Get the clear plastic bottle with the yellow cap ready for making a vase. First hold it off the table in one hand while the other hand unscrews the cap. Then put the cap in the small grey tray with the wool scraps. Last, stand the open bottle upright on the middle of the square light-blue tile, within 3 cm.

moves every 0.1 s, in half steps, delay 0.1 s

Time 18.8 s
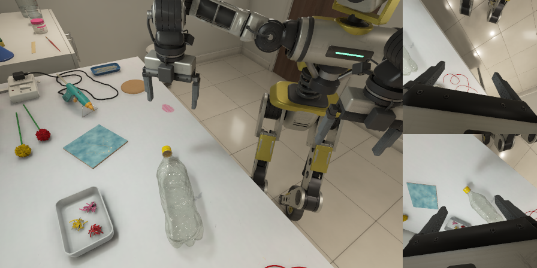C543 R482593378500600500598500479110e482546449 L581588338500600500598500479110e652546339

hold
R501508494500496500500
R499520482500488500500
R498538469500478500500e498488473
R498556454500470500500e505462454
R500564444500464500500e506458440
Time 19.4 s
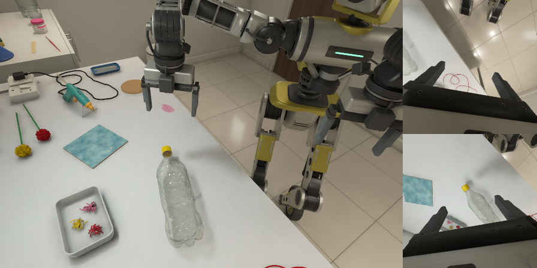C543 R482600371500600500600500494110e482542443 L581588338500600500598500479110e652546339

R499572436500460500500e506472426
R497574436498458499500e505486422
R498558449498466499500
R501536468497478501500
R501518483497490501500
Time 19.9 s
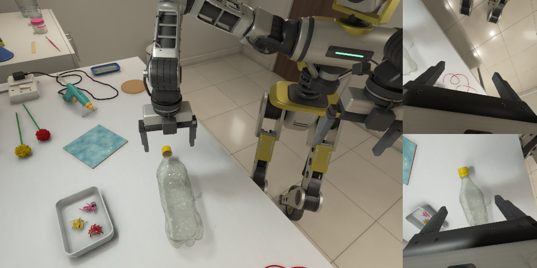C543 R482617357500600501597500526110e484538425 L581588338500600500598500479110e652546339

hold
hold
hold
R502510494
R504524485500500500497
R508544471500498500500
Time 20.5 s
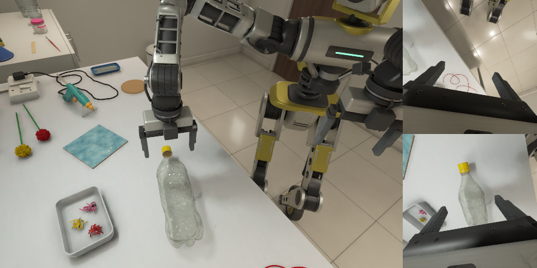C543 R482619356500600500596500527110e484538422 L581588338500600500598500479110e652546339

R511562459500498500497
R512572457
R511572464500500500497
R508564477
R504554486498500499497
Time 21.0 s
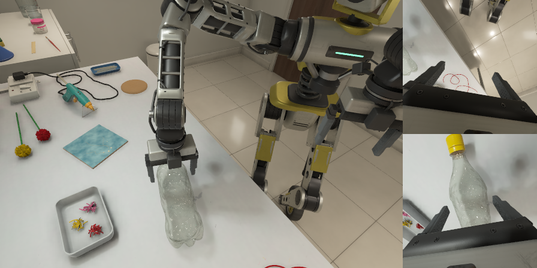C543 R485636346500600501596500528101e487544406 L581588338500600500598500479110e652546339

R502540494
R500524500
R500510500
R500504500
hold
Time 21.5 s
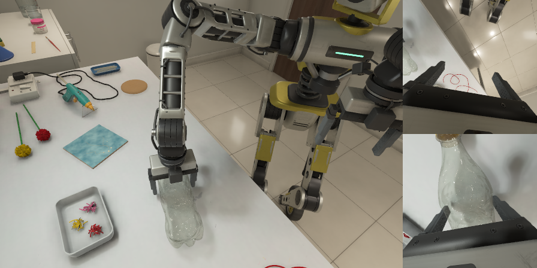C543 R485644345500600500596500528098e487547403 L581588338500600500598500479110e652546339

R499500502500500500497
R499500502500500500496
R500500500
hold
hold
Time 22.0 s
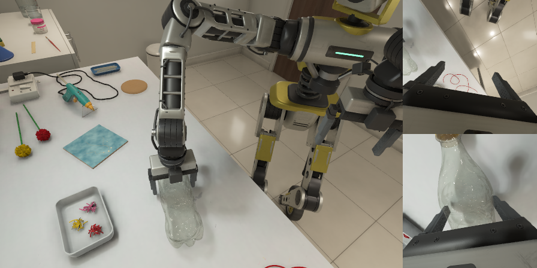C543 R485644345500600500596500528098e487547403 L581588338500600500598500479110e652546339

hold
R500500500500500500497
hold
R500500500500500500497
hold
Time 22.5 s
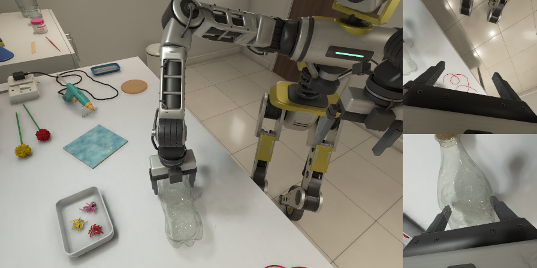C543 R485644345500600500596500528090e487547403 L581588338500600500598500479110e652546339

hold
R500500500500500500497
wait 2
R500482500 L494500498504500506500
R502460501 L486498496509502515500
R514432502499504497500 L475496492516504524500
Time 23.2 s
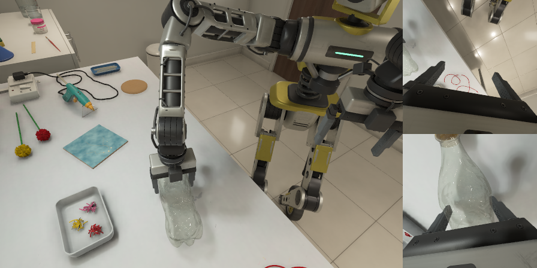C543 R486640345500600500596500528088e487545405 L580587338495600503598506479110e653548339

R530412506499510493500 L465496489523506534500
R558410512500522485500 L460494487526506542500
R586420517499532478500 L460492487527506544500
R603428518500538474500 L458490486527506544500
R609430521504542471500 L458488486525504543500
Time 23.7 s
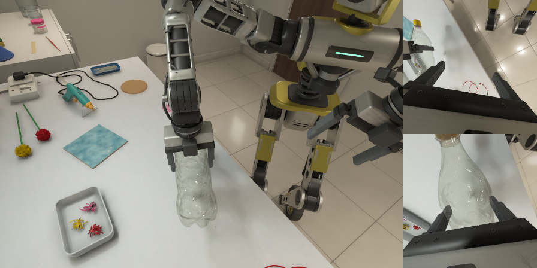C543 R503618349515599497599485505088e486536417 L569585334460588527587546479110e657560337

R612430522504542469500 L458488486525504543500
R612430522505540467500e504478530 L460488487524504545500
R612428522510540467500e508476523 L461486485524504545500
R611428520512538468500 L461486483524504545500
R607430520512536468500 L462486486524504545500
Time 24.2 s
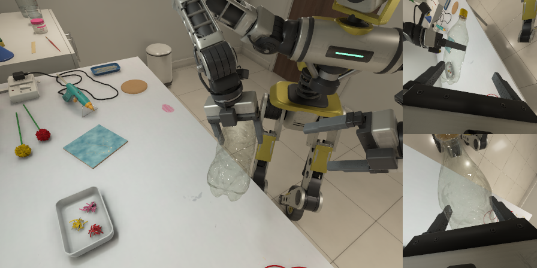C543 R534598354540591493586460467088e487530424 L558582330431556546559580491110e656575337

R601436519513534471500 L467486486521502542500
R576450515509526478500 L475488487515500530500
R549468508506516485500 L484492491509500519500
R523486503504508491500 L493496497505500509500
R508496501
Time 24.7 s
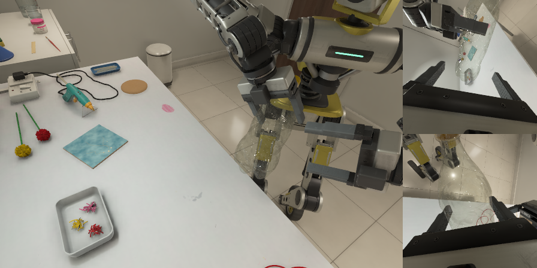C543 R551587358553584489569450448088e489527427 L552579327421531553537593502110e651583340

hold
hold
L491504507500500500497
L478510517
L460518528500502500497
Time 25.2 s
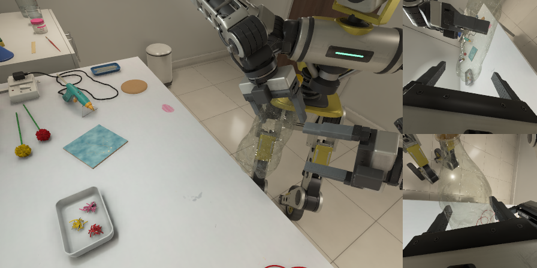C543 R551587358554584490568449448088e489527427 L550580329421530553537593502107e650584340

L447524538
L441526542500500500497
L443524541
L450520535500500500497
L457518529
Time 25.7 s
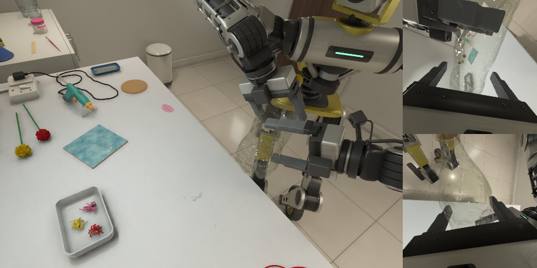C543 R551587358554584490569449448088e489527427 L535586340421530554537593502098e641587343

L468512519500500500497
L481508514
hold
L497500501
hold
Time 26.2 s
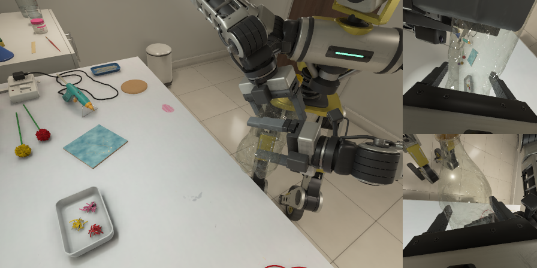C543 R551587358554584490569449448088e489527427 L531588343421530554537593502095e637588344

L500500500500500500497
L500500500500500500496
L500500500500500500497
hold
L500500500500500500497
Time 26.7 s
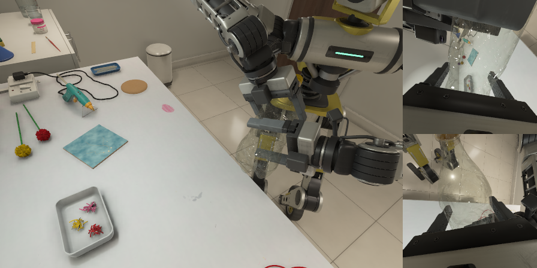C543 R551587358554584490569449448088e489527427 L530588343421530554537593501089e637588344

hold
L500500500500500500497
hold
L500500500500500500497
hold
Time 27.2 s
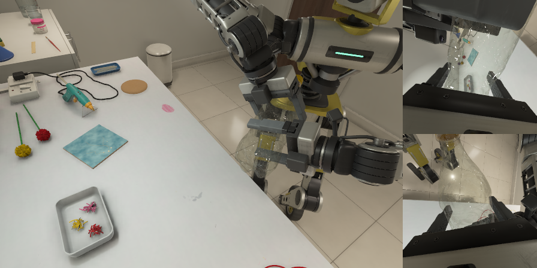C543 R551587358554584490569449448088e489527427 L530588343421530554537593501082e637588344

hold
hold
R500500500500500500523 L500500500500500500497
hold
hold
hold
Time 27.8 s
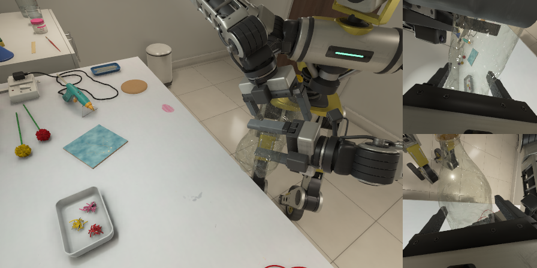C543 R551587358554584490569449448110e489527427 L530588343421530554537593501081e637588344

R496492500
R486478503 L502500501500500500497
R469454506
R450426509
R442412519504510500500 L498506504504496495500
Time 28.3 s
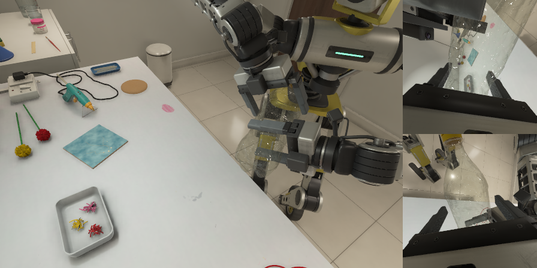C543 R544577359554584489568449448110e488528432 L531589343421530554537593501080e637588344

R441414531513526499500 L497514507512492488500
R443424545523548497500 L494524515522490479500
R447438558533570495500 L491536522530484470500
R450450566538584492500 L488544528537480466500
R453454569540590489500e505526574 L490544528537478464500
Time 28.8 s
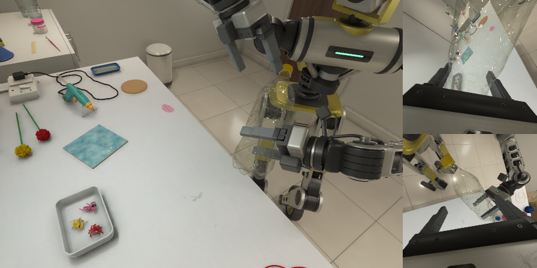C543 R529558372550585482530463412110e487533449 L529596347422536551554580527080e638589345

R452462560539592486500 L490546528537476464500
R448474545537592485500 L488546528537474464500e501496498
R444490528536592483500 L489546526537474464500
R442504514535592480500e535474550 L491544527537474464500
R441510505531588478500e541464542 L490544528537474466500
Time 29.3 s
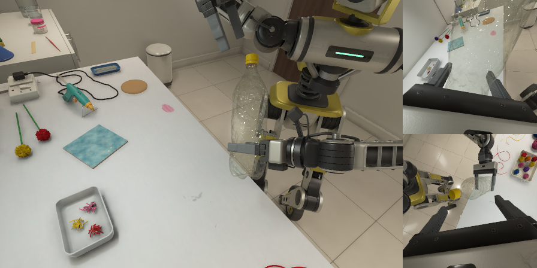C543 R515552383543585470446497416110e492534466 L526609355424545547565542564080e638589345

R443510502529584478500 L491542527536474467500
R452510501523572482500 L491536520529476473500
R467508501514550487500 L494524515519484482500
R482502501508528492500 L499514508511492490500
R491500501 L499506502504496495500
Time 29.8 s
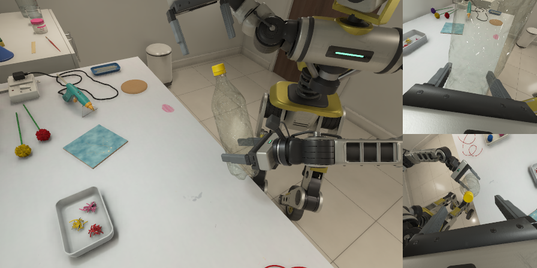C543 R504554383537585462411521460110e500527471 L524617360426551545557512581080e636588345

L500500500
hold
hold
R506508496500500500460
R510518491500500500460
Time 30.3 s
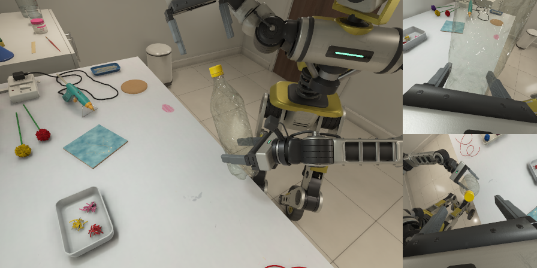C543 R504555383537585462411521460096e500527471 L524617360426551544557511581080e636588345

R514530487499500502460
R518540484499500502478
R519540482
R515534485
R511524490
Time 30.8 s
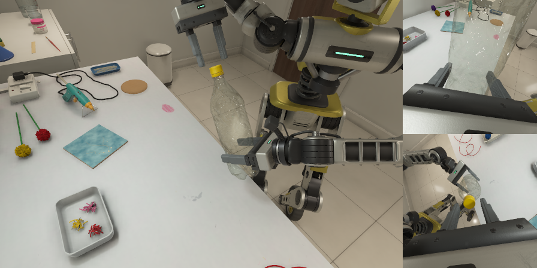C543 R508565379536585462411520460048e498528470 L524617360426551544557512581080e636588345

R507514494
R503506497
hold
hold
R500500500500500500460
R500500500500500500460
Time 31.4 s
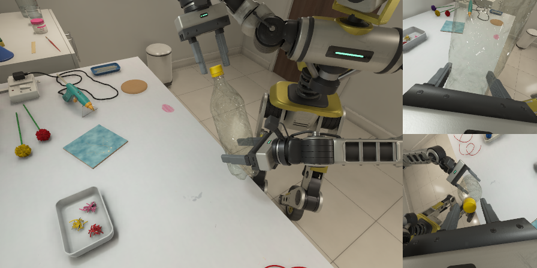C543 R509566378536585462410520460048e498528470 L524617360426551544557512581080e636588345

R500500500500500500460
R500500500500500500490
R500500500500500500490
R500500500500500500490
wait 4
R500500500496488505500
R500500500490472513500
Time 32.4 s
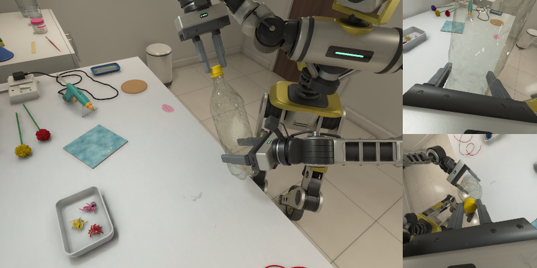C543 R509566378536585462411519458030e498529470 L524617360426551544557512581080e636588345

R500500500480450522500
R499500502470428530500
R499500502465416537500
R500500500464414539500
R500500500466414538500
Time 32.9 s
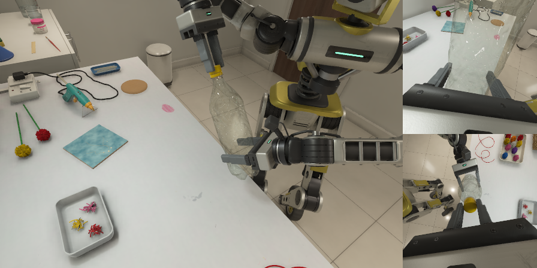C543 R509566378536585462455480413030e490541468 L524617360426551544556512582080e636588345

R498500499466414538500
R498500499465414537500
R499500502464416539500
R499500502464416539500
R500500500464414539500
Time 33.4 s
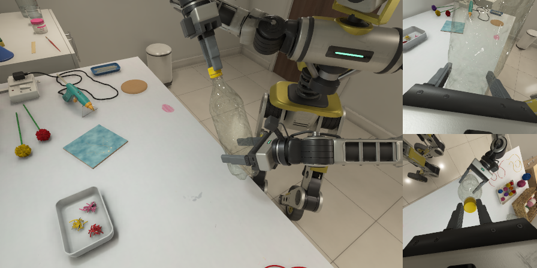C543 R509566378536585462540449424030e485551463 L524617360426551544557511582080e636588345

R498500499464414539500
R500500500464414539500
R500500500464414539500
R500500500464416539500
R500500500465416537500
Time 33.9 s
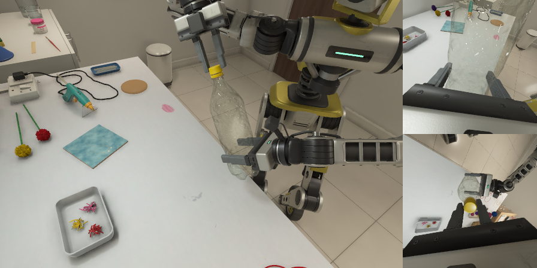C543 R509566378536585462592460498030e483556461 L524617360426551544557511582080e636588345

R500500500464414539500
R500500500464414539500
R499500502464414539500
R500500500464414539500
R500500500465414537500
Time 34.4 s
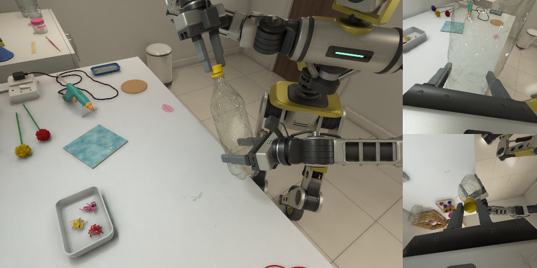C543 R509566378536585462567505574030e483558459 L524617360426551544557512581080e636588345

R500500500465414537500
R500500500464414539500
R500500500464414539500
R499500502465414537500
R499500502465414537500
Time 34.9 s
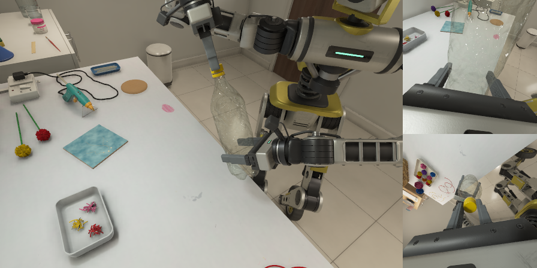C543 R509566378536586463486544588030e482559458 L524617360426551544557512581080e636588345

R501500503465416537500
R502500501465418537500
R500500500468422534500
R500500500476440526500
R500500500485462515516
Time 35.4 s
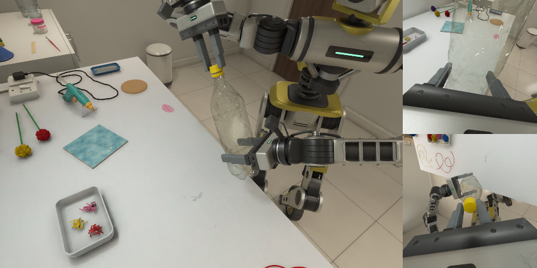C543 R509566378536585462422550539030e482560458 L524617360426551544557512581080e636588345

R499500502492482508500
hold
R500500500
R500500500503502499500
R500500500507512494500
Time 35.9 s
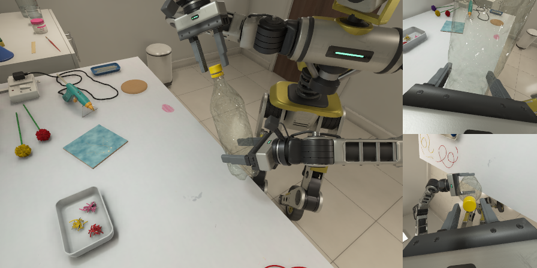C543 R509566378536586463418548531046e482560458 L524617360426551544557512581080e636588345

R501500498512528488500
R500500500520552478500
R500500500530574470500
R500500500535584463500
R500500500537588459500e500500500
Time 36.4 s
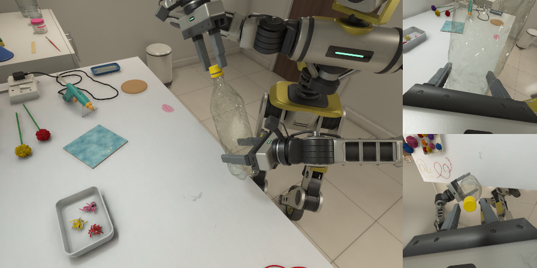C543 R509566378536586463459550576046e482559458 L524617360426551544557512581080e636588345

R500498500539590460500
R500500500539590460500
R500502500539592460500
R499500502538592462500
R500500500538590462500
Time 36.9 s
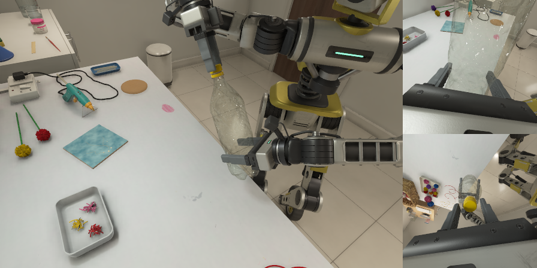C543 R509566378535586462549517585046e483558459 L524617360426551544557512581080e636588345

R500500500537590459500
R500500500537590459500
R500500500539590460500e500496500
R500500500539590460500
R500500500539590460500
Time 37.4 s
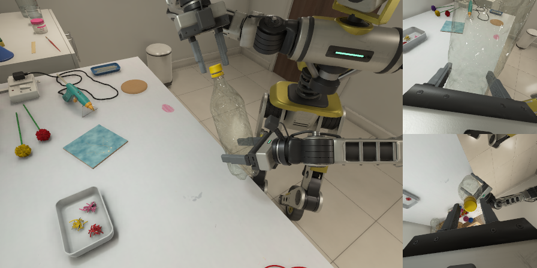C543 R509566378536586463593468516046e483556460 L524617360426551544557512581080e636588345

R502500501539590460500
R501500498536592461500
R500500500536592461500
R499498502539590460500
R500498500539590460500
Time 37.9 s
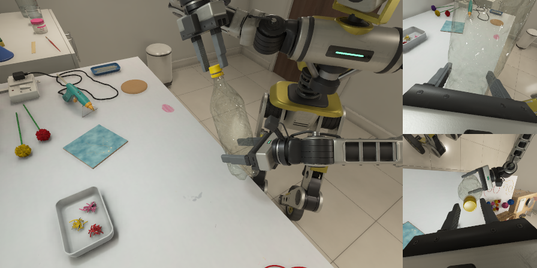C543 R509566378536586463552449432046e485552463 L524617360426551544557512581080e636588345

R500500500537590459500
R500500500537590459500
R500500500537590459500
R500500500536588461500
R500500500535580465500
